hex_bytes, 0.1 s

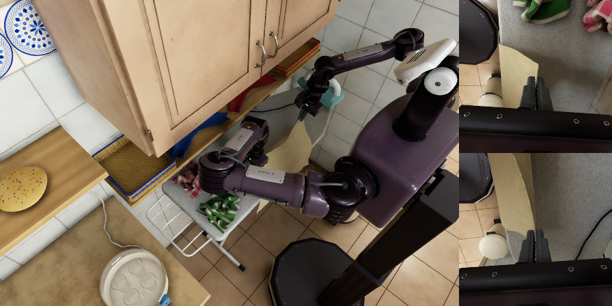R 307 1087 973, -15 99 4, -73 -14 67, 2. L 70 1087 717, -5 99 16, -73 -14 67, 2. Base. Camera 2140, -1 81 58, 100 2 0

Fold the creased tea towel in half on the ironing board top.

7FF86883C7D67F380AFFF80386283F7D581D7FAFFB800800800
